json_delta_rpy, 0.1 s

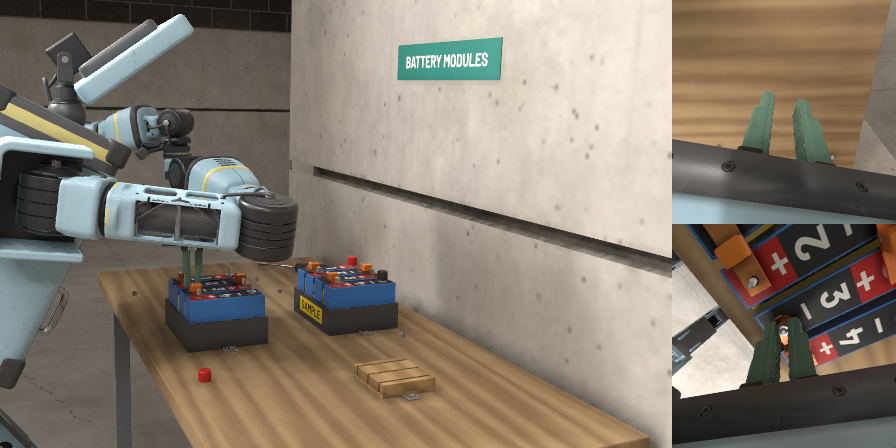R 330 -76 120, 0 0 -100, 96 -29 0, 9. L 408 381 196, 0 0 -100, 29 96 0, 20. Base. Camera -38 -1511 495, 42 89 -17, 91 -42 3

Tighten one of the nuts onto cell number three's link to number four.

{"right": {"rotation": {"roll": 0.0, "pitch": 0.1, "yaw": -12.0}, "grip": 0.00}}
